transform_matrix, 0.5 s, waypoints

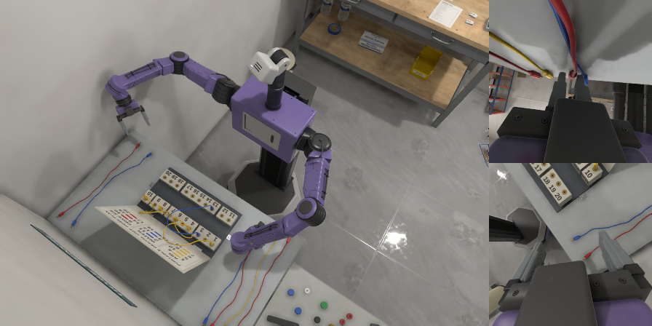R 417 -495 1086, 22 49 -84, 91 -41 0, 94. L 408 258 874, -69 28 -67, -37 -93 0, 18. Base. Camera 829 405 2477, -36 -25 -90, -59 81 1
right matrix: 0.343 0.913 0.220 0.417 0.768 -0.407 0.494 -0.495 0.541 0.000 -0.841 1.086; gripper: 0.094
left matrix: 0.621 -0.373 -0.689 0.408 -0.251 -0.928 0.276 0.258 -0.742 0.001 -0.670 0.874; gripper: 0.018
base: 0.000 0.000 0.000

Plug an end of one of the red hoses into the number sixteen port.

right matrix: 0.343 0.913 0.220 0.417 0.768 -0.407 0.494 -0.495 0.541 0.000 -0.841 1.085
left matrix: 0.622 -0.374 -0.688 0.410 -0.252 -0.927 0.276 0.263 -0.741 0.002 -0.671 0.870; gripper: 0.017
